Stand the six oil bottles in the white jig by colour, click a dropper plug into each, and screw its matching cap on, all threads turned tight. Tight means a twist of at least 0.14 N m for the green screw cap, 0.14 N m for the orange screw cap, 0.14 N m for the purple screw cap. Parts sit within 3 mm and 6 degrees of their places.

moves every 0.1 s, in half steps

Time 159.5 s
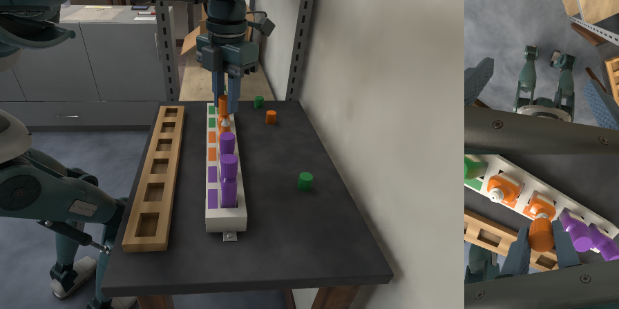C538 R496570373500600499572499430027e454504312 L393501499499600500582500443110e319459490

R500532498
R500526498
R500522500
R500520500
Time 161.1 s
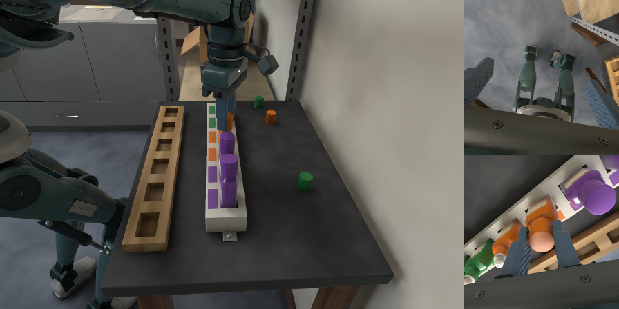C538 R497579373501600499454499411027e456503314 L393501499499600500582500443110e319459490

R498500500500612500500
R498500500500612500500e503498504
R498500498500612502500
R498500498500612502500
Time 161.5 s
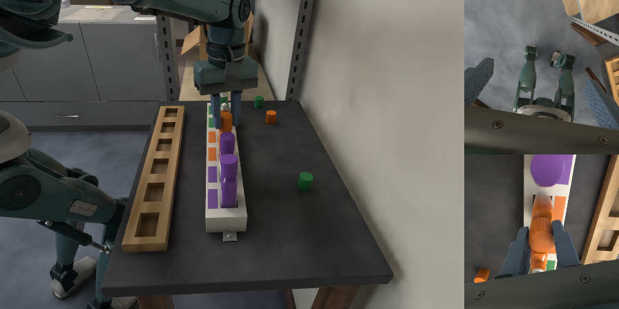C538 R497579373501600499406500465027e456502314 L393501499499600500582500443110e320459490

R498500500500610502500e502498502
R498500500500608502500
R498500500500610502500
R498500500500612502500e500498502
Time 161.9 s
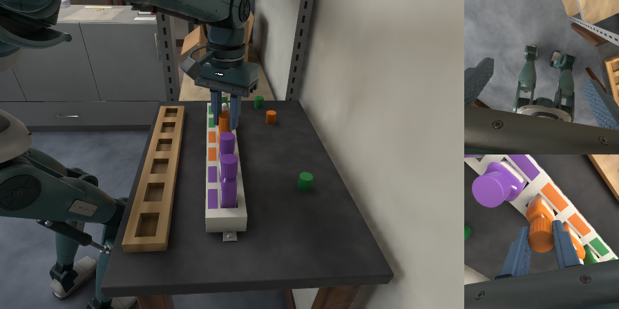C538 R497579373501600499416501555027e456501314 L393501499499600500582500443110e319459490

R498500500500606502500
R498500500500584502500
R498500500500554502511
R498500500500528502500
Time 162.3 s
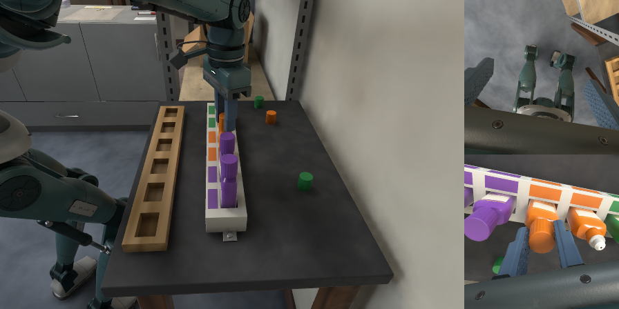C538 R496579373500600499457501590035e456500315 L393501499499600500582500443110e320459490

hold
R500500500
R500500500500492500500
R500500500500456500500
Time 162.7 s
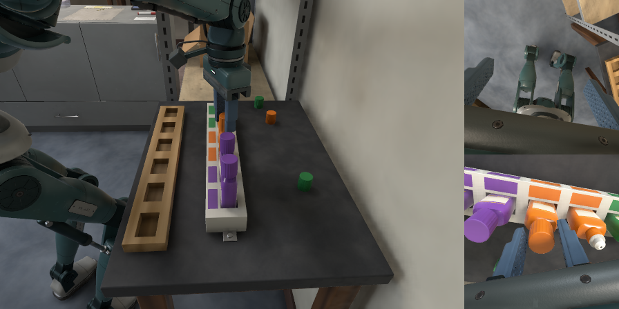C538 R496579373500600499453501588038e456500315 L393501499499600500582500443110e320459490

R500500500500420500500e502510498
R500500500500404500500
R502500500500400500500
R500500500500400500500
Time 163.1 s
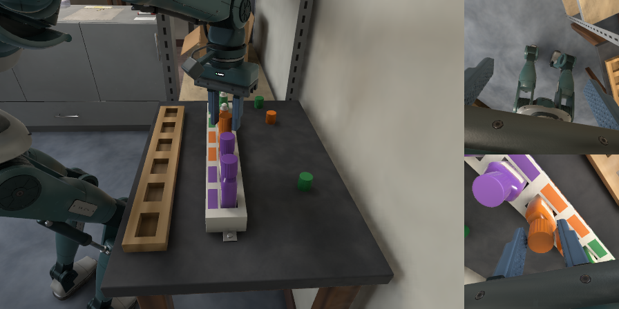C538 R496579373500600499406501535038e456501314 L393501499499600500582500443110e319459490

R500500500500400500500e500508498
R500500500500400500500
R500500500500400500500
R500500500500400500500
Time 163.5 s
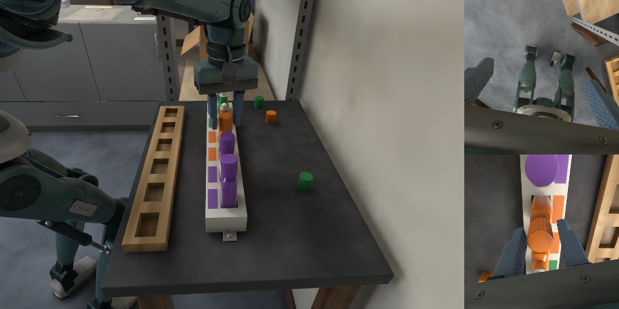C538 R496579373500600498408499461038e456502314 L393501499499600499582500443110e320459490

R500500500500400500500e500508498
R500500500500402500500
R500500500500400500500
R500500500500400500500
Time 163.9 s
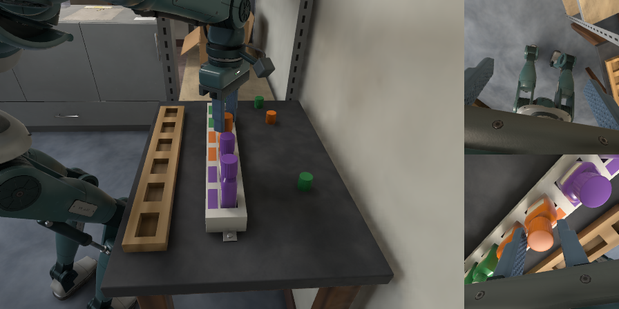C538 R496579373500600498452499412038e456503314 L393501499499600500582500443110e320459490

R500500500500402500500e500508498
R500500500500400500500
R500500500500400500500
R500500500500400500500
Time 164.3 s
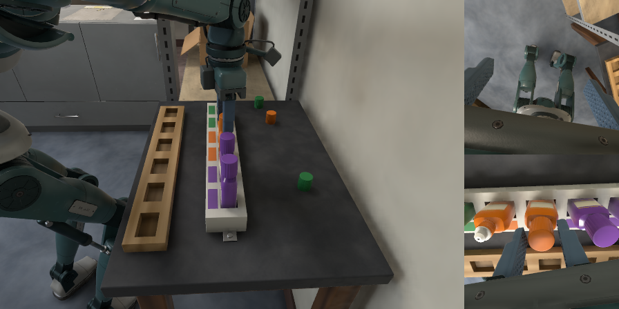C538 R496579373501600499534499406038e456504313 L393501499499600500582500443110e320459490

R500500500500404500500e500504498
R500500500500426500500
R500500500500448500500
R500500500500474500500
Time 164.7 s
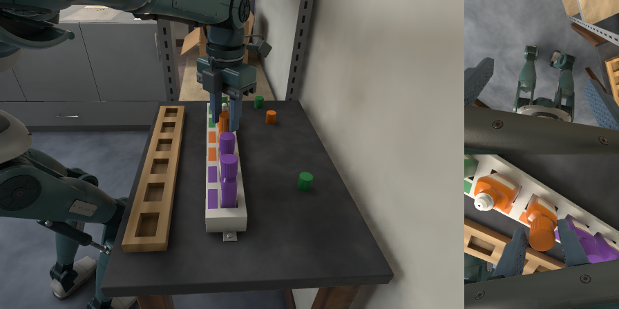C538 R496579373500600499575499434038e456504313 L393501499499600500582500443110e320459490

hold
R500500500
R500500500500500500481
hold
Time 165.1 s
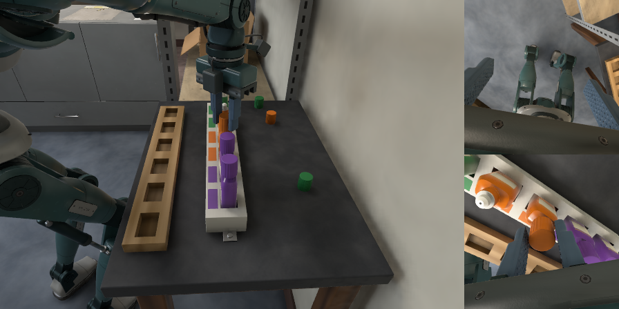C538 R496579373501600499576499435028e456504313 L393501499499600500582500443110e320459490

hold
hold
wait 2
R500500500500542500500
R500500500500586500500e500500500
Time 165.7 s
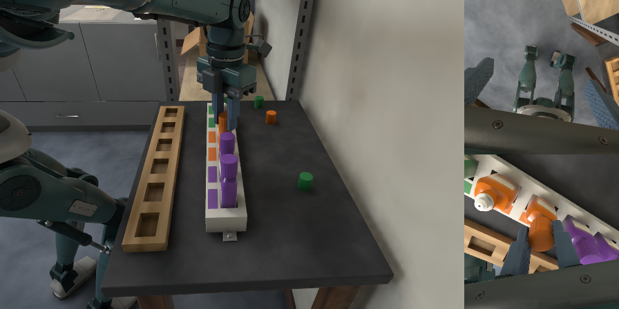C538 R496579373501600499567499425027e456504313 L393501499499600500582500443110e319459490

R500500500500600500500
R500500500500600500500
R500500500500600500500e502502502
R500500500500600500500
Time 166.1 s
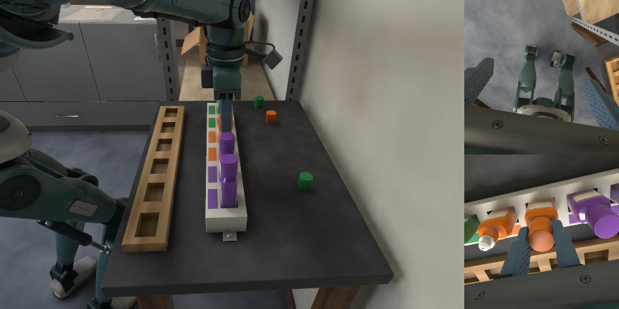C538 R496579373501600499507499400027e456504313 L393501499499600499582500443110e319459490

R500500498500602500500
R500500498500602500500
R500500498500602500500e500498502
R500502498498602502500
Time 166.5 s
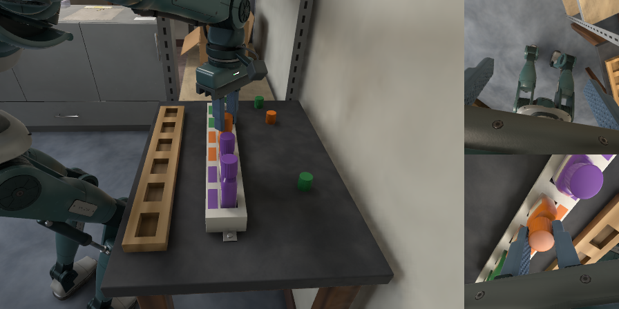C538 R497579373501600499428500430027e456503314 L393502499499600500582500443110e319459490

R498502498498602502500
R498502498498602500500e502498502
R498502498498602500500
R498502498500602502500
